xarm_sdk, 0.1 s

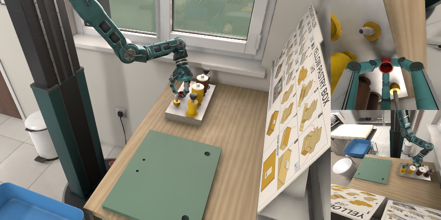R 381 309 64, 0 0 -100, -74 67 0, 29, tips 0 -21 151, 20 11 151, -21 12 151. Base. Camera 793 -720 810, -35 71 -61, 90 44 -1
arm.set_servo_cartesian([380.7, 309.3, 63.5, 179.9, -0.1, -132.4])
arm.set_gripper_position(166)
arm.move_thumb(0.0, -21.5, 151.0)
arm.move_index(19.6, 11.3, 151.2)
arm.move_middle(-20.7, 12.0, 150.9)
base.move(0.0, 0.0, 0.0)

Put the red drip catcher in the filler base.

arm.set_servo_cartesian([380.7, 309.4, 60.6, 179.9, -0.1, -132.4])
arm.set_gripper_position(82)
arm.move_thumb(0.0, 2.0, 138.1)
arm.move_index(-11.4, -5.2, 131.2)
arm.move_middle(10.2, -4.0, 131.9)
